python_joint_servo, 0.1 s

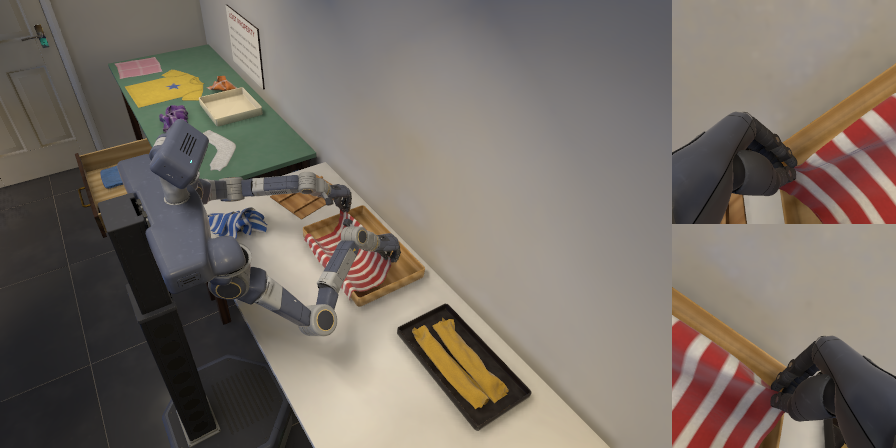R joints 25 51 -58 77 14 -63 37, 670 -138 933, 23 0 -97, 97 0 23, 0, tips 14 38 126, 21 52 126, 4 53 127, -13 47 121, -27 49 109. L joints 33 58 -70 77 23 -59 41, 673 164 933, 22 0 -97, -97 1 -22, 0, tips 14 -41 125, 22 -52 126, 3 -50 125, -12 -47 122, -28 -49 109. Torso joints 595. Base. Camera -112 -1096 2159, 38 65 -66, 86 -51 0
right.servo_j([0.438, 0.892, -1.011, 1.339, 0.249, -1.103, 0.646])
right.gripper.move(0.000)
right.move_thumb(0.014, 0.038, 0.126)
right.move_index(0.021, 0.052, 0.126)
right.move_middle(0.004, 0.053, 0.127)
right.move_ring(-0.013, 0.047, 0.121)
right.move_little(-0.027, 0.049, 0.109)
left.servo_j([0.570, 1.011, -1.215, 1.337, 0.400, -1.028, 0.713])
left.gripper.move(0.000)
left.move_thumb(0.014, -0.041, 0.125)
left.move_index(0.022, -0.052, 0.126)
left.move_middle(0.003, -0.050, 0.125)
left.move_ring(-0.012, -0.047, 0.122)
left.move_little(-0.028, -0.049, 0.109)
torso.move(0.595)
base.move(0.000, 0.000, 0.000)

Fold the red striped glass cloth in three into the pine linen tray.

right.servo_j([0.394, 0.912, -0.998, 1.223, 0.276, -1.049, 0.630])
right.move_thumb(0.017, 0.060, 0.118)
right.move_index(0.020, 0.039, 0.121)
right.move_middle(0.004, 0.046, 0.123)
right.move_ring(-0.013, 0.047, 0.122)
left.servo_j([0.518, 1.020, -1.203, 1.220, 0.428, -0.977, 0.685])
left.move_thumb(0.017, -0.061, 0.117)
left.move_index(0.020, -0.041, 0.121)
left.move_middle(0.004, -0.045, 0.122)
left.move_ring(-0.012, -0.048, 0.122)
left.move_little(-0.027, -0.049, 0.109)
